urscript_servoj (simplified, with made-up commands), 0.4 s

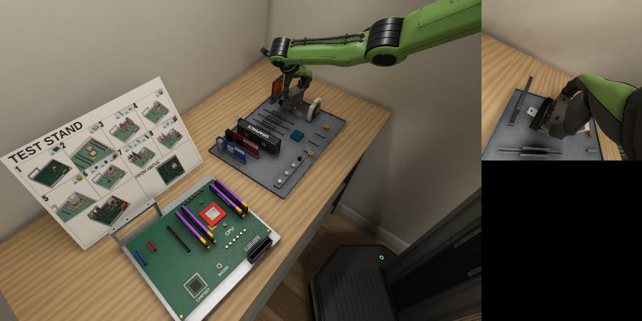R joints 27 34 41 -94 123, 379 -565 91, 1 0 -100, -83 -56 -1, 64, tips 15 6 125, 23 85 125, 7 85 125, -10 40 60. Torso joints 899. Base. Camera 577 277 730, 0 -63 -78, -100 0 0
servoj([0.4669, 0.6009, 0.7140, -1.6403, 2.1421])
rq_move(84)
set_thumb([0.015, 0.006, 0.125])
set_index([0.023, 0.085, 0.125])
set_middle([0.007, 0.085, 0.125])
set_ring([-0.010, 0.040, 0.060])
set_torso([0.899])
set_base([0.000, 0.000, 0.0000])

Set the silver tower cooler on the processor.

servoj([0.4663, 0.5969, 0.7073, -1.6330, 2.1458])
rq_move(124)
set_thumb([0.016, 0.032, 0.122])
set_index([0.022, 0.071, 0.124])
set_middle([0.006, 0.072, 0.123])
set_ring([-0.010, 0.042, 0.056])
set_torso([0.920])
set_base([0.000, 0.000, -0.0003])
